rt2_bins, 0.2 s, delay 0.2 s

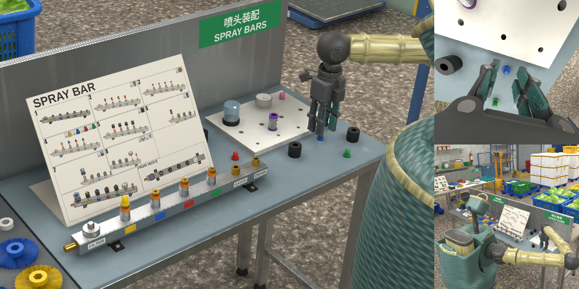R 585 -369 46, 1 0 -100, -14 -99 0, 36. Base. Camera -344 1092 1050, 56 -63 -54, -72 -69 4

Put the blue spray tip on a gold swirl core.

0 127 128 124 128 128 128 173 128 128 128
